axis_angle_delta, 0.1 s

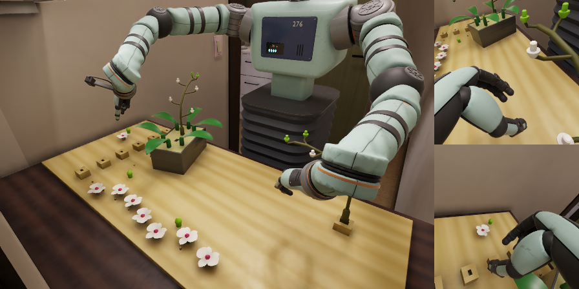R 539 -348 184, 20 -32 -92, -79 -61 4, 17, tips 13 19 105, 12 61 105, 6 36 62. L 491 250 127, -55 8 -83, -5 99 13, 37, tips 13 -14 104, 20 -64 106, 5 -64 105. Base. Camera 913 361 474, -68 -55 -49, -62 78 -3

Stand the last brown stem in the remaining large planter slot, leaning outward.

right position: 0.0 0.0 0.0; gripper: 1.8; thumb: 0.0 0.0 0.0; index: 0.0 0.0 0.0; middle: 0.0 0.0 0.0
left position: -1.5 4.3 -1.1; rotation: -0.34 0.25 -0.91 4.4; gripper: 3.7; thumb: 0.0 0.1 0.0; middle: 0.0 0.0 0.0
base: 0.0 0.0 0.0
